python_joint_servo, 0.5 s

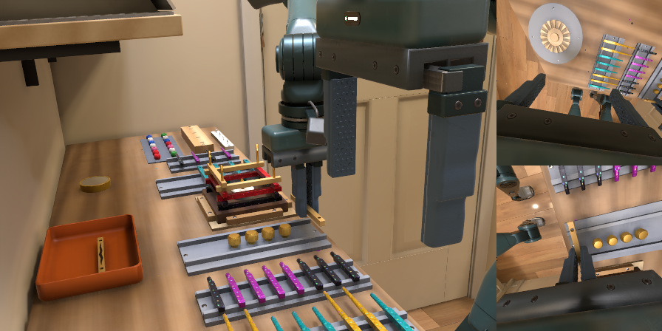R joints 98 31 -116 100 -86 67 -24, 451 -125 40, 0 0 -100, 100 1 0, 7. L joints 112 36 -110 81 -72 86 -138, 533 207 202, 0 0 -100, 0 -100 0, 110. Torso joints 365. Base. Camera 695 470 322, -25 -91 -32, -96 28 -6
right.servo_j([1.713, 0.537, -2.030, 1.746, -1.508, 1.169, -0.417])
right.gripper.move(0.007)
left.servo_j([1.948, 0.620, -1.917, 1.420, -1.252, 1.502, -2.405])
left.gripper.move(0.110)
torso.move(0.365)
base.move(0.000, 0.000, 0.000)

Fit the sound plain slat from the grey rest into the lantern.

right.servo_j([1.852, 0.703, -1.955, 1.796, -1.397, 1.332, -0.553])
right.gripper.move(0.000)
left.servo_j([1.945, 0.619, -1.918, 1.419, -1.254, 1.499, -2.404])
